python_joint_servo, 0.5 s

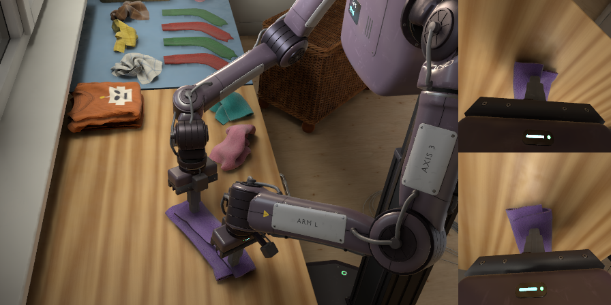R joints 22 11 -38 64 -59 -57 -26, 445 -51 798, -1 13 -99, -90 -43 -5, 0. L joints 17 33 -54 88 -54 -49 40, 372 118 797, 8 -9 -99, 90 43 3, 0. Torso joints 888. Base. Camera 502 819 1717, -12 -75 -65, -99 14 3
right.servo_j([0.390, 0.187, -0.655, 1.119, -1.037, -0.993, -0.450])
right.gripper.move(0.000)
left.servo_j([0.296, 0.569, -0.935, 1.539, -0.944, -0.862, 0.691])
left.gripper.move(0.000)
torso.move(0.888)
base.move(0.000, 0.000, 0.000)

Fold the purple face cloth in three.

right.servo_j([0.411, 0.154, -0.692, 1.066, -0.983, -1.023, -0.448])
left.servo_j([0.314, 0.538, -0.951, 1.498, -0.948, -0.888, 0.680])
